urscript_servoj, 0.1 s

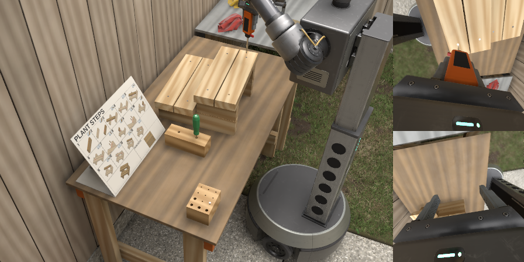R joints 122 42 -120 128 -70 14 69, 430 -291 313, 0 0 -100, -97 -23 0, 95. L joints 125 -6 -105 100 -65 31 95, 429 -48 387, 0 0 -100, 97 -23 0, 42. Torso joints 799. Base. Camera -275 1463 1338, 39 -60 -70, -84 -55 0
servoj([2.1295, 0.7381, -2.1024, 2.2329, -1.2188, 0.2374, 1.1962]) # right
rq_move(36) # right
servoj([2.1814, -0.1085, -1.8359, 1.7377, -1.1289, 0.5424, 1.6576]) # left
rq_move(158) # left
set_torso([0.799])
set_base([0.000, 0.000, 0.0000])

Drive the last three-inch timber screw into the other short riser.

servoj([2.1235, 0.7374, -2.1048, 2.2263, -1.2169, 0.2339, 1.1903]) # right
servoj([2.1942, -0.1085, -1.8292, 1.7260, -1.1370, 0.5619, 1.6491]) # left
rq_move(195) # left
set_base([0.000, 0.000, 0.0004])
